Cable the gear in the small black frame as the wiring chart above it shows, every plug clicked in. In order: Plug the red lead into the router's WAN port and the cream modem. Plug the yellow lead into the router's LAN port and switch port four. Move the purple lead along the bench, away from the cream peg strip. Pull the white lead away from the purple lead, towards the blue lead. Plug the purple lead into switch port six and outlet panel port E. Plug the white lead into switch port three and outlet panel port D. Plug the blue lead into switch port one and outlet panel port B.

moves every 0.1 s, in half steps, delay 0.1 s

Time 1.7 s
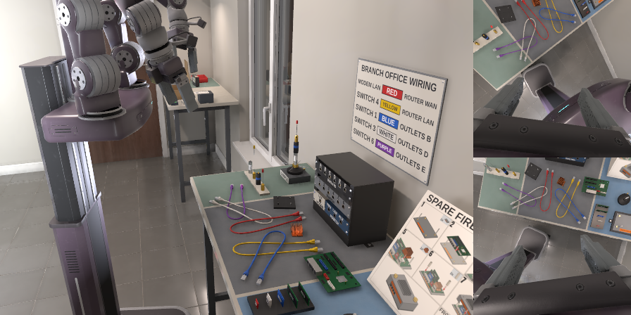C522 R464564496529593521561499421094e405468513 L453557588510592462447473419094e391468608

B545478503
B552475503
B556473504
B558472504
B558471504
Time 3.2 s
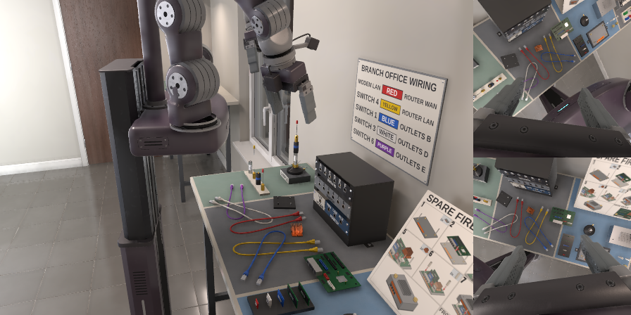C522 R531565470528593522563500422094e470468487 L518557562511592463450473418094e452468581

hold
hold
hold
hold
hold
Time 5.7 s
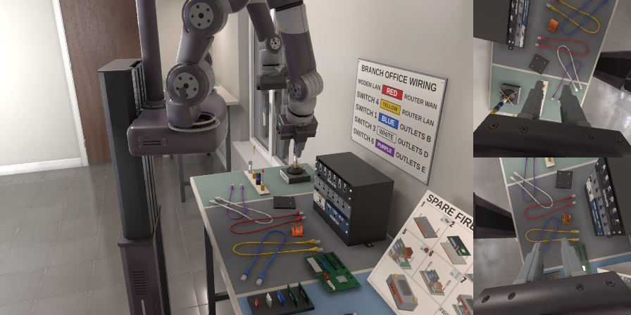C522 R535605504491592539597499523032e515487483 L528595577503599487404499474032e495476583

R504542534495464495500 L511542518511526495500
R503544532495464495500 L509542516511526495500
R503544532494464493500 L511542518510526493500
R505542532493464491500 L511540518511526495500
R504542530491464490500 L510542520511526495500
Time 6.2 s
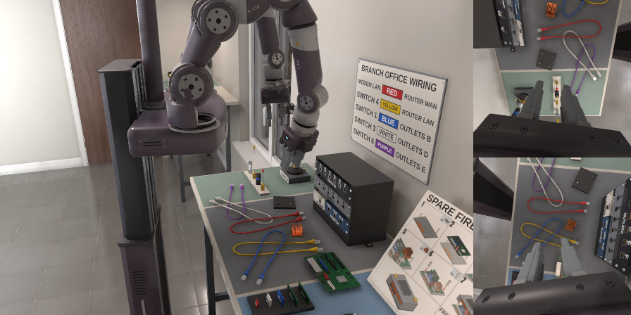C522 R536617513482594529583499555032e525497493 L532607582505600496400505499032e506484583

R504542530490466488500 L511542518511526495500
R506542529490466488500 L513540517511526495500
R509542531492466488500 L511540518513526494500
R507540531492466488500 L509540518513526494500
R504540530492466488500 L507540517513526494500
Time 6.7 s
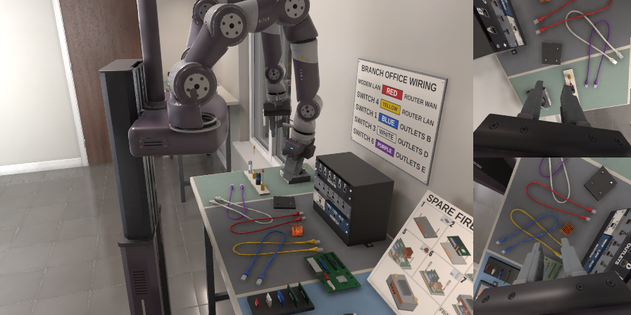C522 R539629522484598515561498579032e529507506 L536619587509600503403508524032e510495583

R508542529492466486500 L509542518511526495500
R511542530492466486500 L513542517511526495500
R511540530493466483500 L513542517511526495500
R511538530496468480500 L511540516511526495500
R509536531500468479500 L509540516511528495500
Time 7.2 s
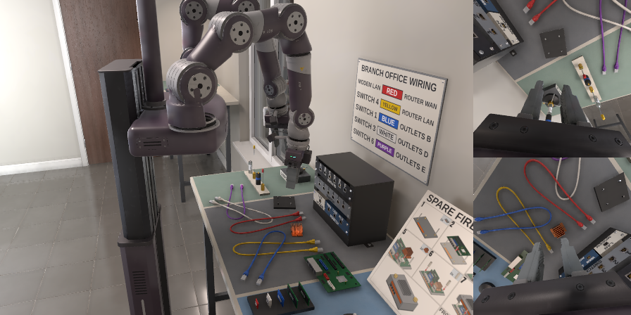C522 R541642531496600503529499596032e530518522 L540632592516598511413508549032e504513583

R508534529500470479500 L511538516511528495500e493550504
R510536528500470477500 L511540516511526495500e504548505
R513536532500470477500 L513542515511526495500e514542504
R513536532500470477500e494522523 L515544515511526495500e519542507
R511536532502468477500e491542534 L515540515511526495500e521540509
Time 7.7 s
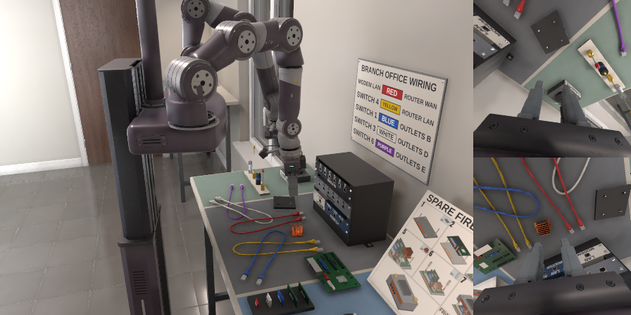C522 R544651539512599503503496600032e530526531 L543643596522596516427506568032e505523584

R509536531500468477500 L512538513511526495500
R509534531500470477500 L512536511509526495500
R508532529500472479500 L509534510509524495500
R506524521501478483500 L506526507507518496500
R504516513501484489500 L503516503505512496500
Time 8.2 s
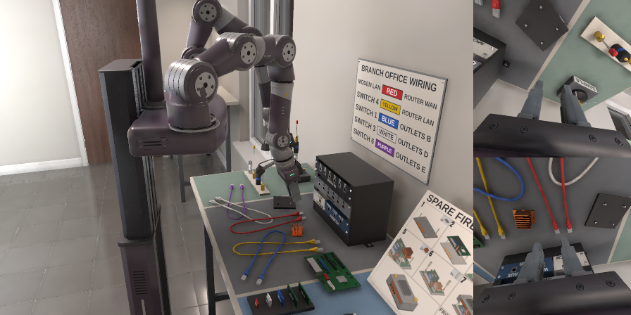C522 R547662549532594510472499596032e526539540 L547654600530594518446501584032e509535587

R500508506500492494500 L501506502
hold
hold
hold
hold
